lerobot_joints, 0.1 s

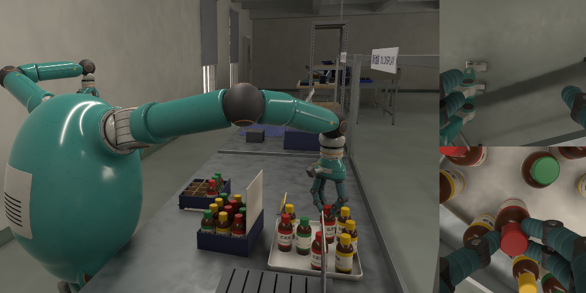R joints 88 102 -101 76 111 -73 -86, 369 -633 142, -1 -1 -100, 28 96 -1, 16, tips 0 -18 145, 12 15 147, -12 15 146. L joints 82 119 -65 112 -67 94 21, 296 483 287, 0 0 -100, 100 9 0, 90, tips 0 54 146, 12 -53 147, -12 -53 147. Torso joints 485. Base. Camera -538 -1036 558, 72 65 -24, 66 -75 -2
{"right_j1.pos": 87.6, "right_j2.pos": 101.7, "right_j3.pos": -101.0, "right_j4.pos": 76.5, "right_j5.pos": 111.3, "right_j6.pos": -73.1, "right_j7.pos": -85.6, "right_grip.pos": 12, "right_thumb_x.pos": 0.0, "right_thumb_y.pos": -17.6, "right_thumb_z.pos": 145.0, "right_index_x.pos": 11.5, "right_index_y.pos": 15.3, "right_index_z.pos": 146.6, "right_middle_x.pos": -11.5, "right_middle_y.pos": 15.2, "right_middle_z.pos": 146.2, "left_j1.pos": 82.5, "left_j2.pos": 118.6, "left_j3.pos": -65.3, "left_j4.pos": 112.5, "left_j5.pos": -66.7, "left_j6.pos": 94.2, "left_j7.pos": 21.4, "left_grip.pos": 71, "left_thumb_x.pos": 0.0, "left_thumb_y.pos": 54.4, "left_thumb_z.pos": 145.6, "left_index_x.pos": 11.5, "left_index_y.pos": -52.7, "left_index_z.pos": 146.9, "left_middle_x.pos": -11.5, "left_middle_y.pos": -52.9, "left_middle_z.pos": 146.7, "t1.pos": 485.0, "forward.pos": 0.0, "left.pos": 0.0, "turn_left.pos": 0.0}

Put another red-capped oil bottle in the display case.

{"right_j1.pos": 91.4, "right_j2.pos": 103.3, "right_j3.pos": -97.4, "right_j4.pos": 76.2, "right_j5.pos": 109.0, "right_j6.pos": -80.6, "right_j7.pos": -84.1, "right_grip.pos": 0, "right_thumb_x.pos": 0.0, "right_thumb_y.pos": -4.1, "right_thumb_z.pos": 139.5, "right_index_x.pos": 11.5, "right_index_y.pos": 3.3, "right_index_z.pos": 142.1, "right_middle_x.pos": -11.5, "right_middle_y.pos": 5.2, "right_middle_z.pos": 142.7, "left_j1.pos": 82.5, "left_j2.pos": 118.6, "left_j3.pos": -65.3, "left_j4.pos": 112.4, "left_j5.pos": -66.7, "left_j6.pos": 94.2, "left_j7.pos": 21.3, "left_grip.pos": 71, "left_thumb_x.pos": 0.0, "left_thumb_y.pos": 54.4, "left_thumb_z.pos": 145.6, "left_index_x.pos": 11.5, "left_index_y.pos": -52.7, "left_index_z.pos": 146.9, "left_middle_x.pos": -11.5, "left_middle_y.pos": -53.0, "left_middle_z.pos": 146.7, "t1.pos": 485.1, "forward.pos": 0.1, "left.pos": 0.2, "turn_left.pos": 0.0}
